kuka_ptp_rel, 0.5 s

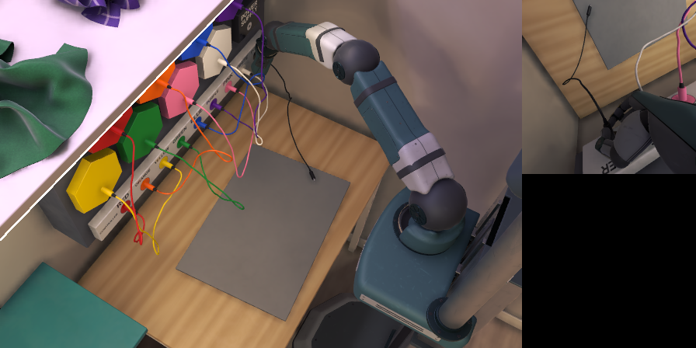R joints 28 62 62 28 -136, 707 -384 300, 47 -72 -51, 6 60 -80, 0, tips 21 36 105, 19 57 107, 6 45 63. Torso joints 836. Base. Camera 95 682 1493, 27 -48 -83, -86 -51 1

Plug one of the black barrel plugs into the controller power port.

PTP_REL {A1 -0.02, A2 0.28, A3 -0.21, A4 -0.06, A5 0.02}
